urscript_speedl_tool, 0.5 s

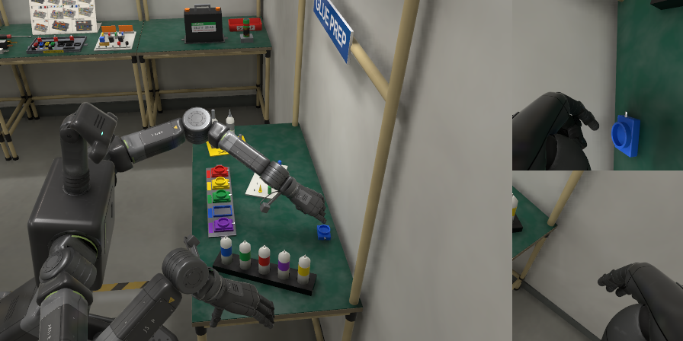R -34 876 636, 0 100 0, 98 0 20, 96, tips 15 -12 123, 21 106 124, 4 106 125, -13 107 122, -28 104 102. L 195 1066 1177, 33 85 41, -77 0 64, 39, tips 15 -10 124, 15 -83 125, 6 -44 74, -10 -41 66, -21 -39 59. Base. Camera 1898, 0 60 80, 100 0 0

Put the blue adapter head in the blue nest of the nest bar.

speedl(in_tool([0.001, 0.000, 0.000, 0.00, 0.00, 0.00]), a=5) # right
rq_move(0) # right
set_thumb([0.000, 0.000, 0.000]) # right
set_index([0.000, 0.000, 0.000]) # right
set_middle([0.000, 0.000, 0.000]) # right
set_ring([0.000, 0.000, 0.000]) # right
set_little([0.000, 0.000, 0.000]) # right
speedl(in_tool([0.014, -0.049, 0.011, 0.03, -0.07, 0.04]), a=5) # left
rq_move(151) # left
set_thumb([0.000, 0.000, 0.000]) # left
set_index([0.000, 0.000, 0.000]) # left
set_middle([0.000, 0.000, 0.000]) # left
set_ring([0.000, 0.000, 0.000]) # left
set_little([0.000, 0.000, 0.000]) # left
set_base([0.000, 0.000, 0.000])
